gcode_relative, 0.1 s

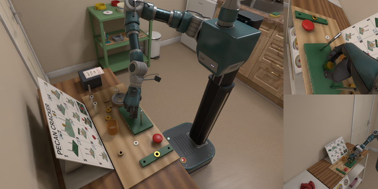R 495 3 58, 2 0 -100, 62 78 1, 33, tips 15 23 124, 24 71 125, 6 71 126, -10 40 66, -21 39 60. Base. Camera 728 528 746, -32 -64 -70, -90 44 2

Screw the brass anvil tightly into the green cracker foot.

G91 G1 X0.0 Y0.0 Z0.0 A0.0 B0.0 C0.0 S30.0
M100 (thumb) 0.1 1.9 0.0
M100 (index) 0.0 -1.4 0.0
M100 (middle) 0.0 -2.9 0.0
